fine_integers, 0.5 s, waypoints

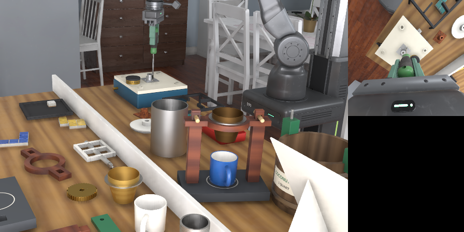R 440 -355 1016, 0 0 -100, 68 73 0, 33. Base. Camera 1314 1323 1403, -47 -81 -34, -87 49 4
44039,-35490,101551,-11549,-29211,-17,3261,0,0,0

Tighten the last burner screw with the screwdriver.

44143,-35570,101549,6449,-30740,68,42,2,1,-1
